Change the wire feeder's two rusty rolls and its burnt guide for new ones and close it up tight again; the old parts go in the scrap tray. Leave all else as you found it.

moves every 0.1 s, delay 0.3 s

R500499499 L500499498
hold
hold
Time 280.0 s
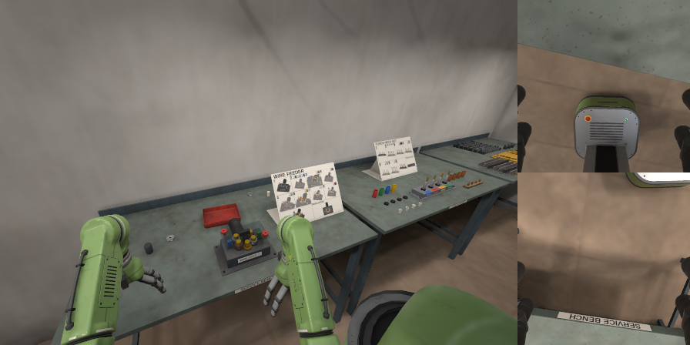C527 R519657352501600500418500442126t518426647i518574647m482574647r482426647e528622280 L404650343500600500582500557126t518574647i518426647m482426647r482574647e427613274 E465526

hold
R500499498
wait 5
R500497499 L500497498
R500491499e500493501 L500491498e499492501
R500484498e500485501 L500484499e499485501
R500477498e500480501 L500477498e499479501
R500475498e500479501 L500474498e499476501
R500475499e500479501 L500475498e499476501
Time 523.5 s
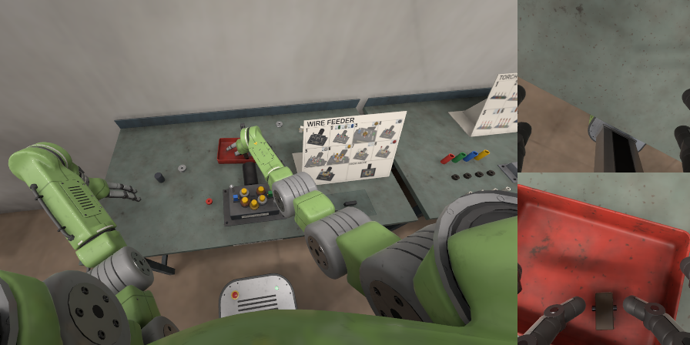C558 R477695405481585549594500535126t518423646i518572647m482525646r482475647e519619306 L377656312500600500579500561126t518574647i518426647m482426647r482574647e428614257 E492558

R503464481498499499500
R501471475495497498500
R500479468491495496500
R500485462489494495500t500499500
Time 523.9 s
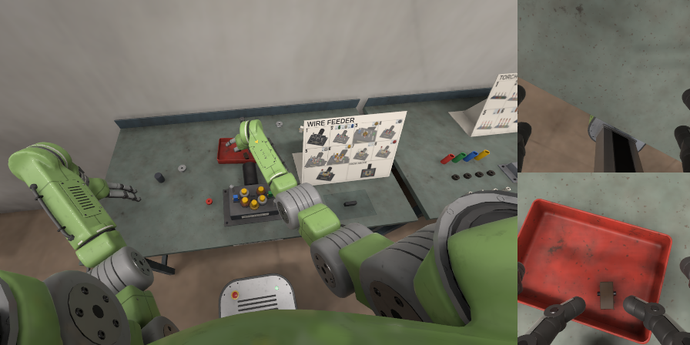C558 R478681400481585550594500535126t518426646i518572647m482525646r482475647e521622300 L377656312500600500579500561126t518574647i518426647m482426647r482574647e428614257 E492558

R500486460488493495500
R500487460487493495500
R500489460488493494500
R501492460489493494500
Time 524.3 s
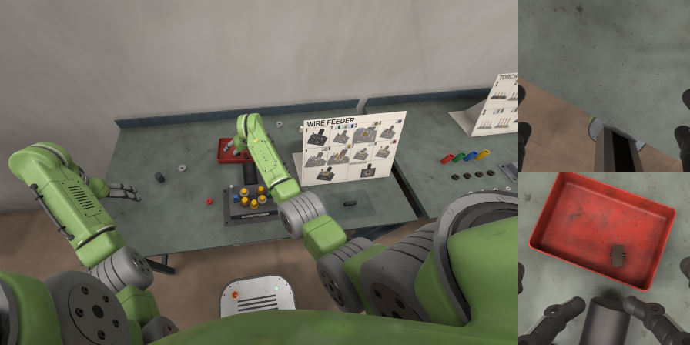C558 R478673386483591538591500542126t518425646i518572647m482525646r482475647e523622294 L377656312500600500579500561126t518574647i518426647m482426647r482574647e428614257 E492558

R501496459490494495500
R500499457491495495500
R499500459491496495500
R499500460492495495500
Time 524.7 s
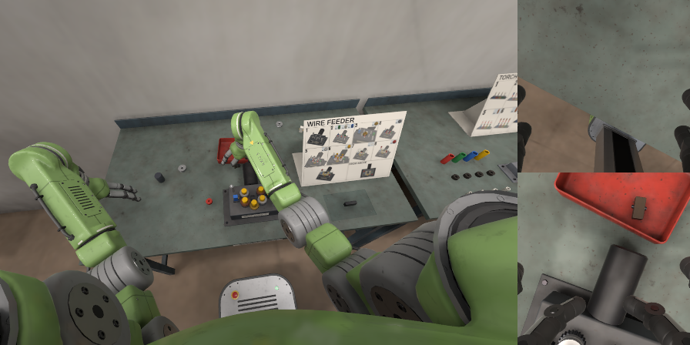C558 R478669369487597522586500551126t518425646i518572647m482525646r482475647e523621289 L377656312500600500579500561126t518574647i518426647m482426647r482574647e428614257 E492558

R501501459492495495500
R503503459492495495500
R503507463493496495500
R502512470494497496500
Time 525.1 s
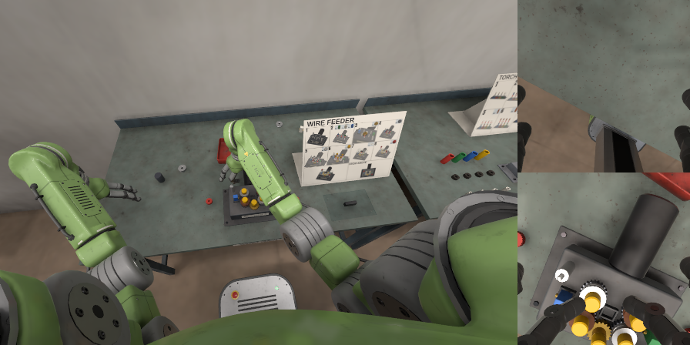C558 R478669351493599510582500557126t518425646i518572647m482525646r482475647e524621282 L377656312500600500579500561126t518574647i518426647m482426647r482574647e428614257 E492558

R501517483
R501519494
R501512499
hold
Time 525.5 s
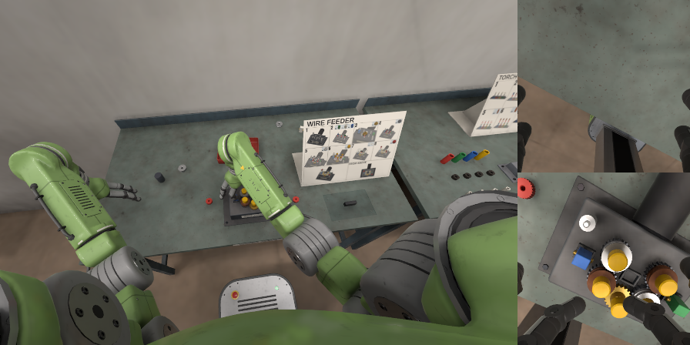C558 R479673337499600502579500561126t518425646i518572647m482525646r482475647e525621276 L377656312500600500579500561126t518574647i518426647m482426647r482574647e427614257 E492558

R501500499
hold
hold
hold
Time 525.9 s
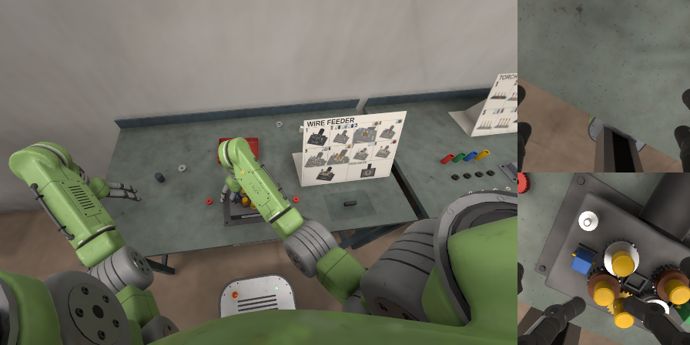C558 R479677336499600501579500561126t518425646i518572647m482525646r482475647e526623275 L377656312500600500579500561126t518574647i518426647m482426647r482574647e428614257 E492558

R502500499
R502502499
R503503498
R503504498
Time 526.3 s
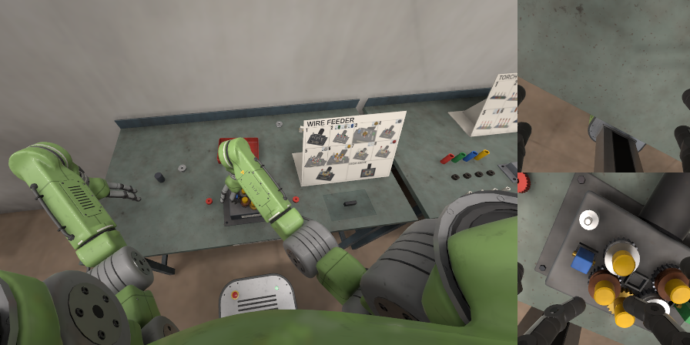C558 R479677336499600501579500561126t518425646i518572647m482525646r482475647e526623275 L377656312500600500579500561126t518574647i518426647m482426647r482574647e428614257 E492558

R503504498
R502505498
R502505498
R501504499
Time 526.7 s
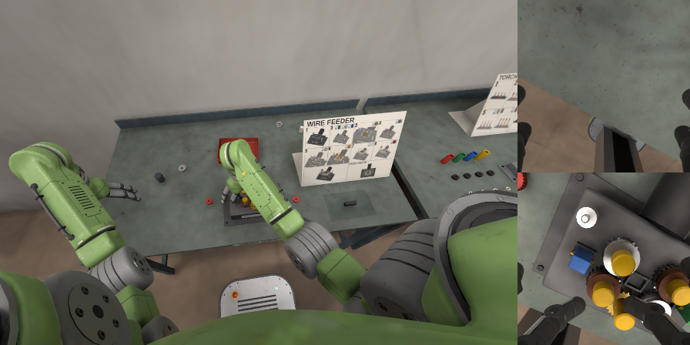C558 R479679336499600501579501561126t518425646i518572647m482525646r482475647e526624274 L377656312500600500579500561126t518574647i518426647m482426647r482574647e428614257 E492558

R501505499
R501505499
R501503499
hold
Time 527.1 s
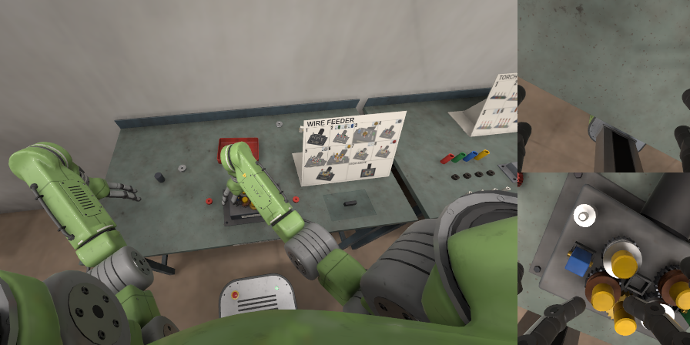C558 R480681336499600501579500561126t518425646i518572647m482525646r482475647e527625274 L377656312500600500579500561126t518574647i518426647m482426647r482574647e427614257 E492558

hold
R501500500
R500501500
hold
hold
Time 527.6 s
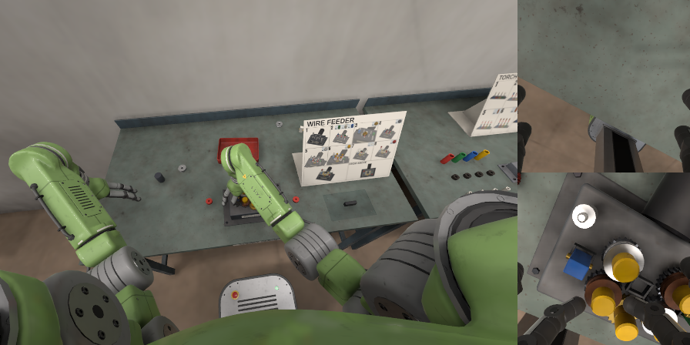C558 R479682336499600501579500561126t518425646i518572647m482525646r482475647e527625274 L377656312500600500579500561126t518574647i518426647m482426647r482574647e428614257 E492558

R501499500
hold
Rm500491500r500509500
Rm500482495r500519494
Rm500481493r500519493
Rm500481492r500519492
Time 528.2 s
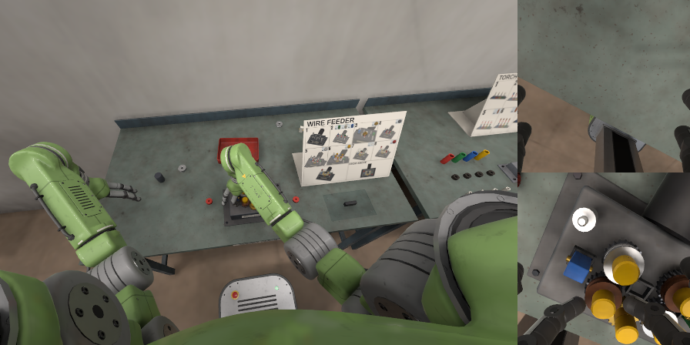C558 R479683336499600501579500561126t518425646i518572647m482525646r482475647e526625274 L377656312500600500579500561126t518574647i518426647m482426647r482574647e428614257 E492558

Rm500481492r500519492
Rm500481492
hold
Rm500482492
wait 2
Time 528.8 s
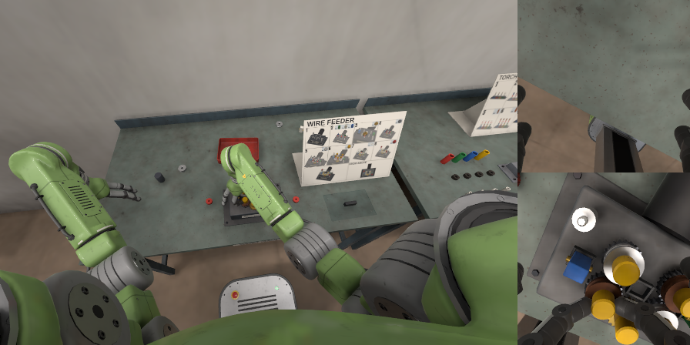C558 R479683336499600501579500561126t518425646i518572647m482515644r482483645e527625274 L377656312500600500579500561126t518574647i518426647m482426647r482574647e428614257 E492558

hold
R501498499
R502497499
R502496499
hold
R501496499
R501495499
R501495499
hold
R501500499
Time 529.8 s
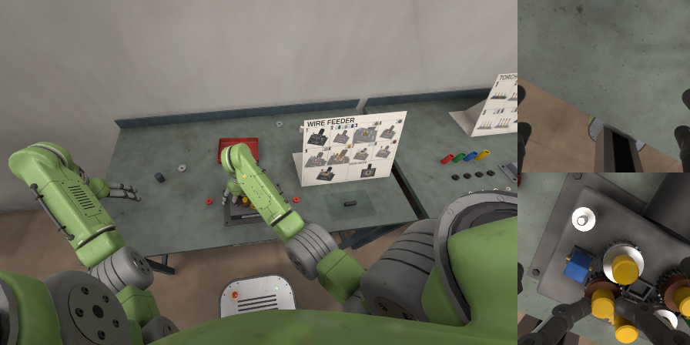C558 R479683336499600501579501561126t518425646i518572647m482515645r482483645e527625274 L377656312500600500579500561126t518574647i518426647m482426647r482574647e428614257 E492558

hold
hold
R501499499
hold
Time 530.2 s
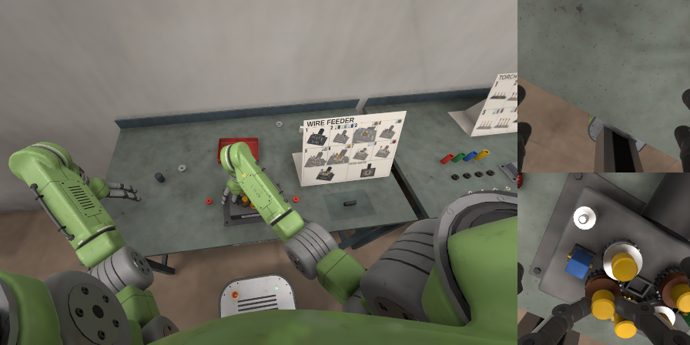C558 R479681336499600501579500561126t518425646i518572647m482515644r482483645e526625274 L377656312500600500579500561126t518574647i518426647m482426647r482574647e427614257 E492558

hold
hold
hold
R500492499
R499483498
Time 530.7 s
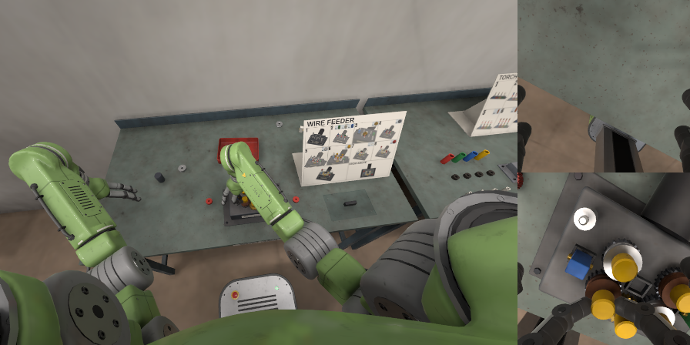C558 R479681336499600501579500561126t518425646i518572647m482515644r482483645e526625274 L377656312500600500579500561126t518574647i518426647m482426647r482574647e428614257 E492558

R496477496
R492477494
R482485489
R472496483
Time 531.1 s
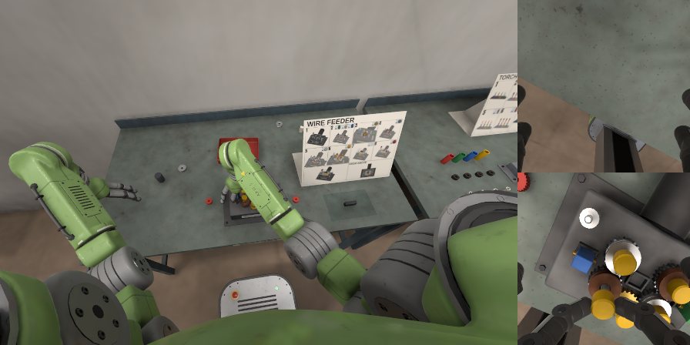C558 R479677336499600501579500561126t518425646i518572647m482515644r482483645e526624274 L377656312500600500579500561126t518574647i518426647m482426647r482574647e428614257 E492558

R470502480499500499500
R470502480499499500500
R470502480
R470500480
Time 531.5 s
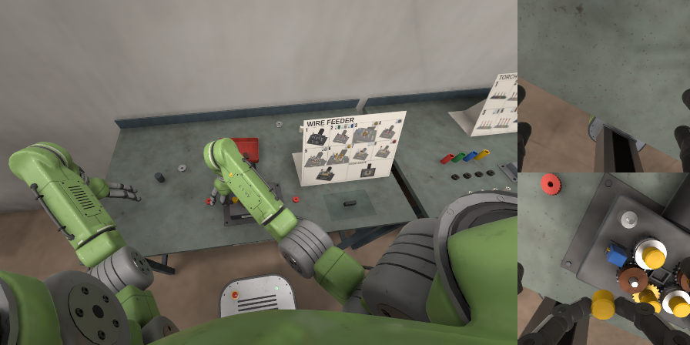C558 R469672330499600501579500561126t518425646i518572647m482515644r482483645e523621275 L377656312500600500579500561126t518574647i518426647m482426647r482574647e427614257 E492558

R469500481
R468500482
R468500482
R471502483
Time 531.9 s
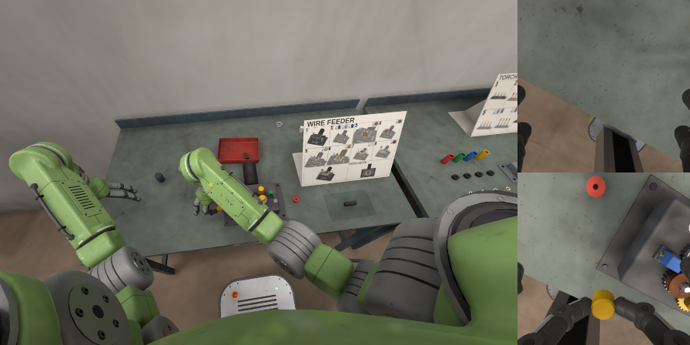C558 R456673322500600500578500562126t518425646i518572647m482515644r482483645e517621274 L377656312500600500579500561126t518574647i518426647m482426647r482574647e428614257 E492558

R482515488
R494527494
R500534498
R502535499
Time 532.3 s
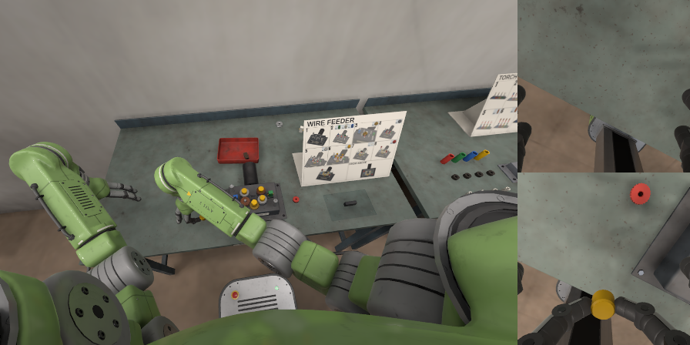C558 R442674315500600500578500562126t518425646i518572647m482515644r482483645e508620274 L377656312500600500579500561126t518574647i518426647m482426647r482574647e428614257 E492558

R502536499
R502535499
R502529500
R502521500
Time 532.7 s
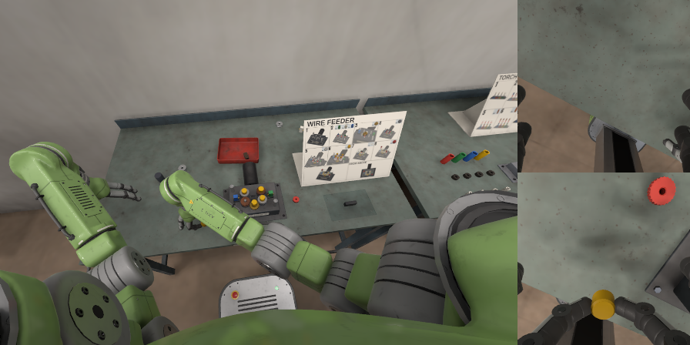C558 R441689314500600500578500562126t518425646i518572647m482515644r482483645e507624274 L378656312500600500579500561126t518574647i518426647m482426647r482574647e428614257 E492558

R502511499
hold
hold
hold
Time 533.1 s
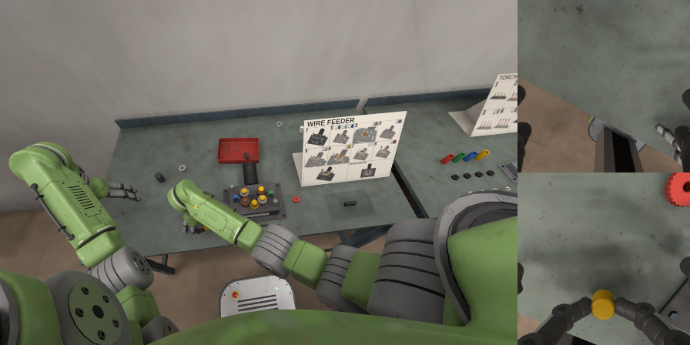C558 R442701314500600500578501562126t518425646i518572647m482515644r482483645e507627274 L378656312500600500579500561126t518574647i518426647m482426647r482574647e428614257 E492558

R501500499
R501502499
R501502499
R501501499
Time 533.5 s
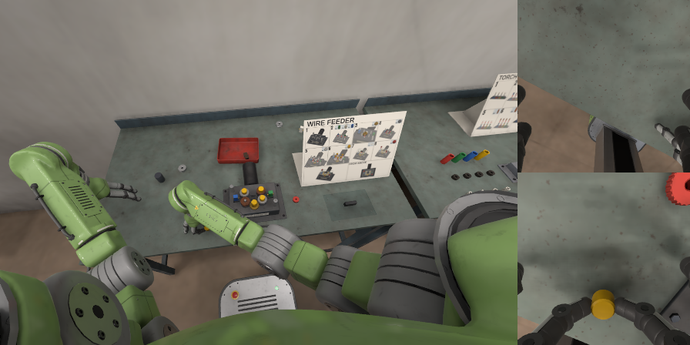C558 R442701314499600500578501562126t518425646i518572647m482515644r482483645e507628274 L377656312500600500579500561126t518574647i518426647m482426647r482574647e428614257 E492558

R501501499
hold
R501500499
R501501499
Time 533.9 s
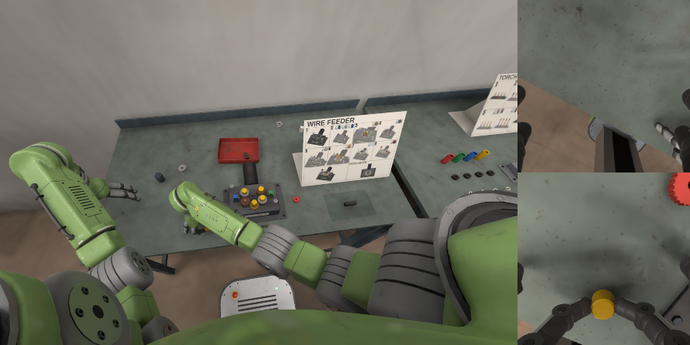C558 R442702314499600500578501562126t518425646i518572647m482515644r482483645e507628274 L377656312500600500579500561126t518574647i518426647m482426647r482574647e428614257 E492558

hold
R501501500
R501501500
hold
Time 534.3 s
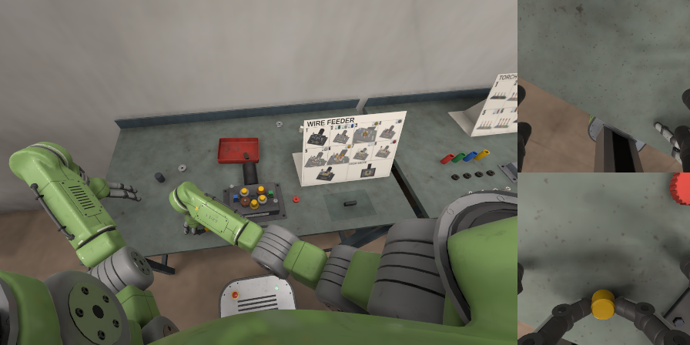C558 R442703314499600500578501562126t518425646i518572647m482515644r482483645e507628274 L377656312500600500579500561126t518574647i518426647m482426647r482574647e428614257 E492558

R501501499
R501502499
hold
hold
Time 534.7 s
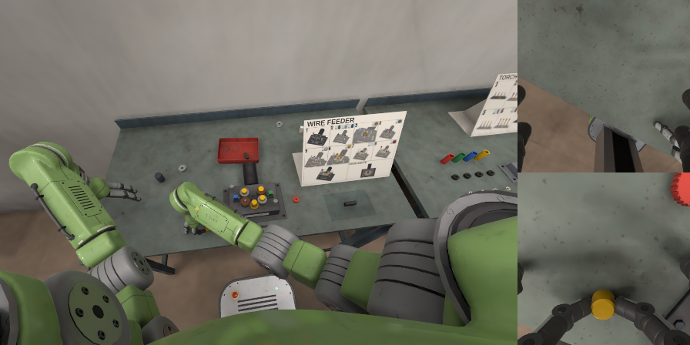C558 R442703314499600500578501562126t518425646i518572647m482515644r482483645e507628274 L377656312500600500579500561126t518574647i518426647m482426647r482574647e428614257 E492558

R502501499
R502502499
R501499499
hold
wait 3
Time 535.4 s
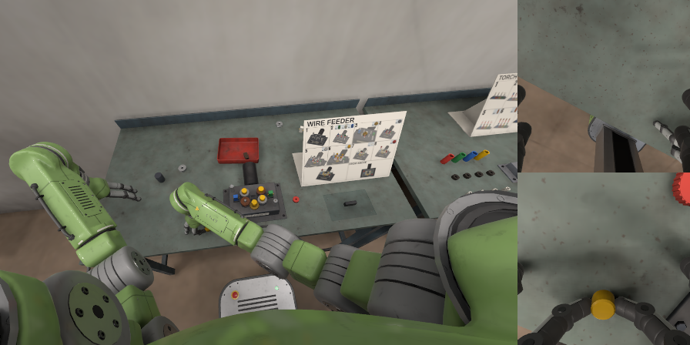C558 R442704314499600500578501562126t518425646i518573647m482515644r482483645e507628274 L377656312500600500579500561126t518574647i518426647m482426647r482574647e428614257 E492558

hold
Rm500487494r500515494
Rm500511500r500488500
Rm500509498r500490499
Rm500509497r500490498
Rm500513499r500488499
Rm500509502r500493501
Rr500496501
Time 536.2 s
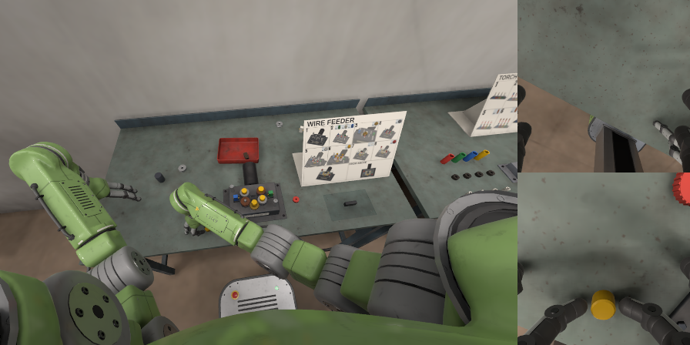C558 R442704314499600500578501562126t518425646i518573647m482522643r482475645e507628274 L377656312500600500579500561126t518574647i518426647m482426647r482574647e428614257 E492558

Rm500501501r500500501
hold
Rt500501500m500499500
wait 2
R502490499
R502479499
R501468499m500500501r500501501
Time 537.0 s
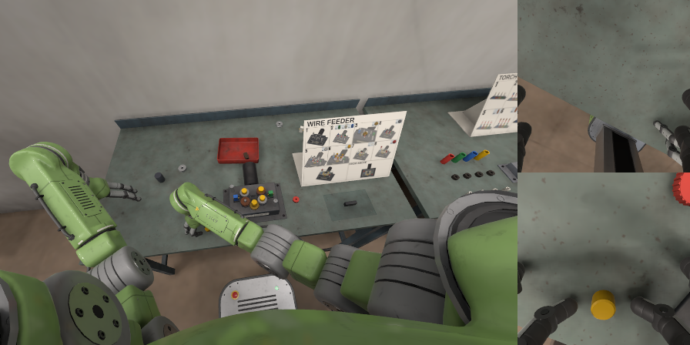C558 R442704314499600500578501562126t518426646i518573647m482531644r482468645e507628274 L377656312500600500579500561126t518574647i518426647m482426647r482574647e428614257 E492558

R501461500m500500502
R501457501
R501457502
R502459502r500500501
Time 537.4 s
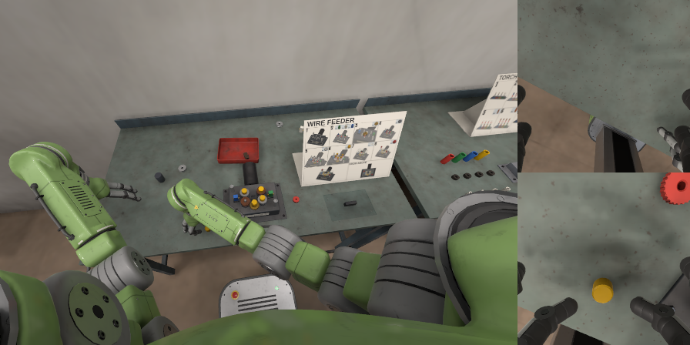C558 R442696314499600500578501562126t518426646i518573647m482531644r482468645e508627273 L378656312500600500579500561126t518574647i518426647m482426647r482574647e428614257 E492558

R506463503m500500501
R520478510
R533493518
R540500521
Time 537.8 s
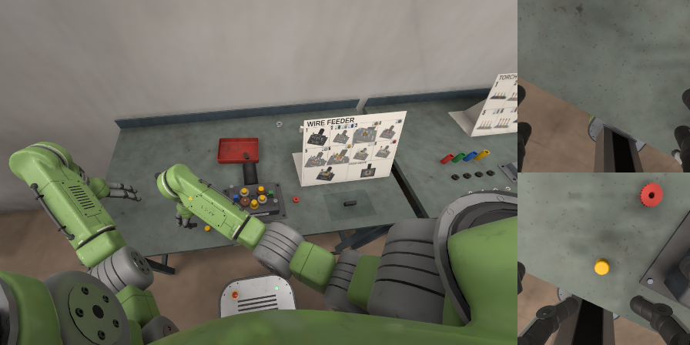C558 R442678315498600500578501562126t518426646i518572647m482531646r482469646e508622274 L377656312500600500579500561126t518574647i518426647m482426647r482574647e428614257 E492558

R540501521
R538501519
R537500518
R538499519
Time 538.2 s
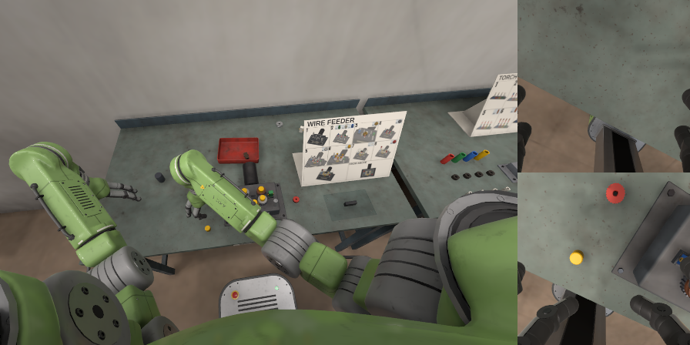C558 R454672322498600500578501562126t518426646i518572647m482532647r482469647e515621275 L378656312500600500579500561126t518574647i518426647m482426647r482574647e428614257 E492558

R538500520
R532507517
R524514513
R513517506
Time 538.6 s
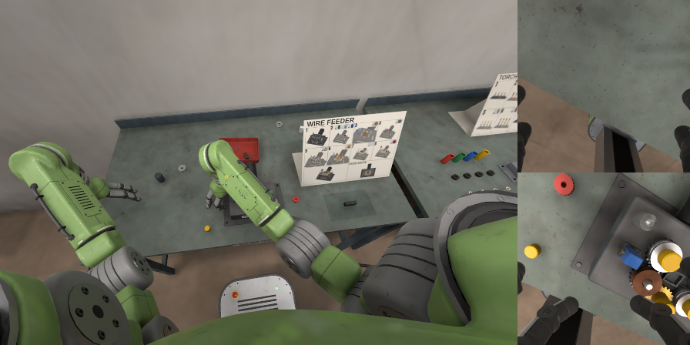C558 R469672330498600500578501562126t518426646i518572647m482531647r482469647e522622275 L377656312500600500579500561126t518574647i518426647m482426647r482574647e428614257 E492558

R504516501
R500510498
hold
R500500499
